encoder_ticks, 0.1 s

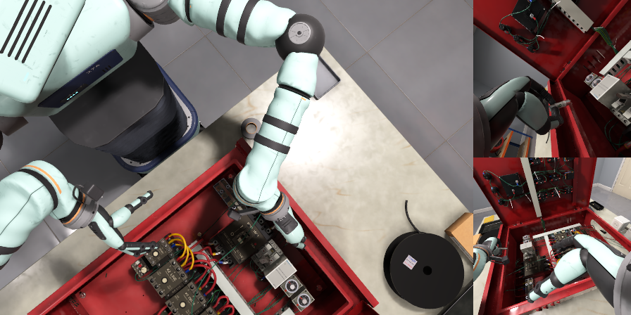R joints 106 65 -51 135 -144 111 -66, 483 -56 398, 25 69 -68, 78 -56 -28, 81, tips 13 -10 103, 18 89 104, 3 90 105. L joints 106 56 -89 97 -164 76 -117, 703 148 240, 33 10 -94, -94 -2 -33, 1, tips 15 -28 90, 15 -46 92, 5 -38 55. Torso joints 114. Camera 548 95 1027, -9 8 -99, 63 78 0
3257,2786,1471,3580,410,3310,1299,81,13,-10,103,18,89,104,3,90,105,3259,2689,1033,3150,183,2913,717,1,15,-28,90,15,-46,92,5,-38,55,114

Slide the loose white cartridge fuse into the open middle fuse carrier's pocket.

3252,2786,1470,3581,408,3307,1301,81,13,-10,103,18,89,104,3,90,105,3326,2563,867,3053,171,2852,806,1,16,-31,89,16,-42,90,5,-38,55,116
